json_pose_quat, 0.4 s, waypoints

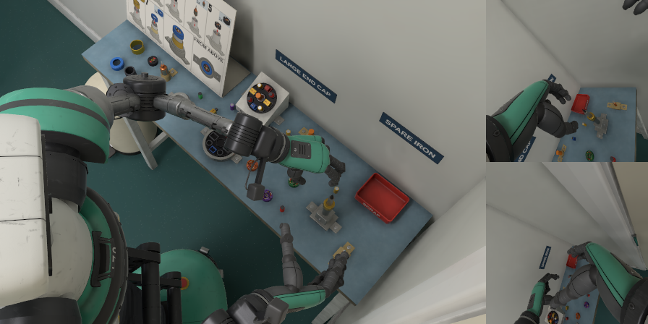R 435 -10 378, 34 91 -22, 80 -40 -44, 96, tips 15 -12 123, 21 106 124, 4 106 125, -13 107 122, -28 104 102. L 482 156 252, 23 -3 -97, -96 14 -23, 46, tips 15 -16 125, 24 -77 125, 6 -77 125, -10 -40 66, -22 -39 60. Base. Camera 320 -202 1166, 2 41 -91, 99 -11 -3
{"right": {"position": [0.435, -0.010, 0.378], "rotation": [0.466, -0.727, -0.286, -0.416], "gripper": 0.096, "thumb": [0.015, -0.012, 0.123], "index": [0.021, 0.106, 0.124], "middle": [0.004, 0.106, 0.125], "ring": [-0.013, 0.107, 0.122], "little": [-0.028, 0.104, 0.102]}, "left": {"position": [0.482, 0.156, 0.252], "rotation": [0.079, -0.649, 0.751, -0.088], "gripper": 0.046, "thumb": [0.015, -0.016, 0.125], "index": [0.024, -0.077, 0.125], "middle": [0.006, -0.077, 0.125], "ring": [-0.010, -0.040, 0.066], "little": [-0.022, -0.039, 0.060]}, "base": [0.000, 0.000, 0.000]}

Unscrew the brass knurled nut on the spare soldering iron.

{"right": {"position": [0.436, -0.010, 0.378]}, "left": {"position": [0.522, 0.146, 0.219], "rotation": [0.001, -0.652, 0.758, -0.001], "index": [0.024, -0.077, 0.126], "little": [-0.021, -0.040, 0.060]}}
